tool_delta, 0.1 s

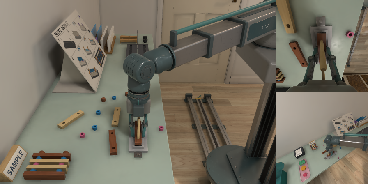R 5 524 645, 0 100 0, 100 0 0, 21. Camera 554, 0 50 86, 100 -1 0

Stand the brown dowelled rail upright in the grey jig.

R500500507500500500479
